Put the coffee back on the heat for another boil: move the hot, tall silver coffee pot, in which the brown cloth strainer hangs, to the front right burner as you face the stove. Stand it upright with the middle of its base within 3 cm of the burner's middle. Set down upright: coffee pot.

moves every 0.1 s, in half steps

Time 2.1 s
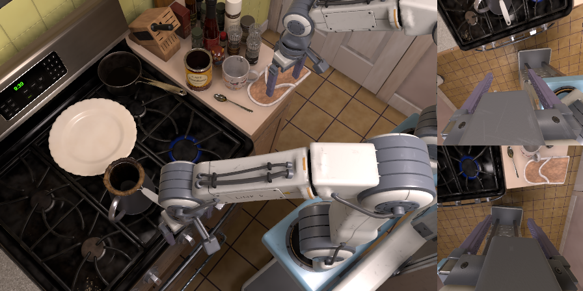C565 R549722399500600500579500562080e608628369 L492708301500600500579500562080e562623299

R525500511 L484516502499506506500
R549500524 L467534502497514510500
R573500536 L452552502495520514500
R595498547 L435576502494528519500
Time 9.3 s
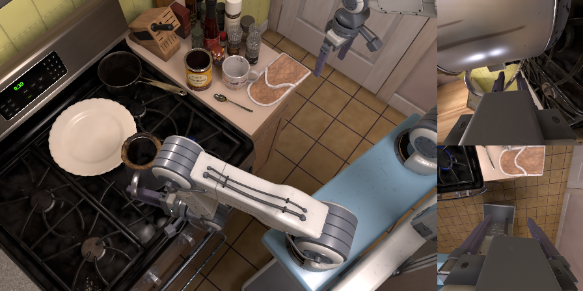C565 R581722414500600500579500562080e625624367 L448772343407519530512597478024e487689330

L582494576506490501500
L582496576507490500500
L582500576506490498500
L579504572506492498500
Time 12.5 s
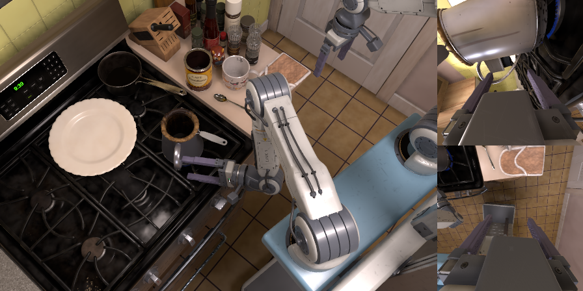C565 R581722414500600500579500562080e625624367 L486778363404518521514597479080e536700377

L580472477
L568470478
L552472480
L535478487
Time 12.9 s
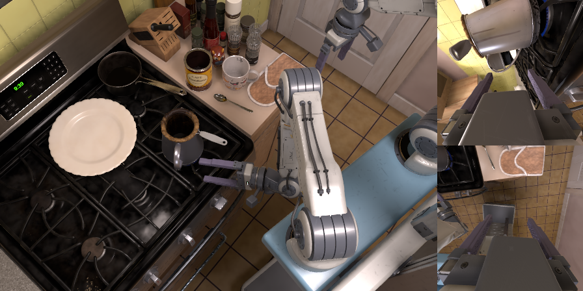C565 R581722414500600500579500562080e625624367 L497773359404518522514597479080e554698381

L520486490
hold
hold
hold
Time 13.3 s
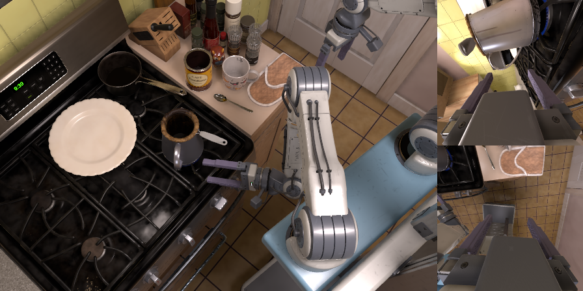C565 R581722414500600500579500562080e625624367 L499772358404518521514597479080e559697381

hold
hold
hold
hold
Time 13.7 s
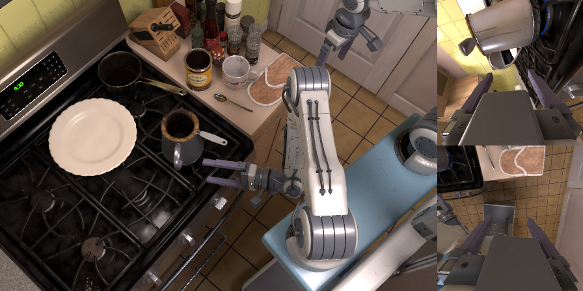C565 R581722414500600500579500562080e625624367 L499772358404518521514597479080e559697381

hold
hold
hold
hold
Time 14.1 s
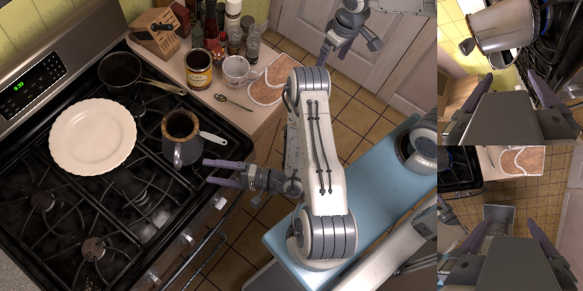C565 R581722414500600500579500562080e625624367 L499772358404518521514597479080e559697381

done
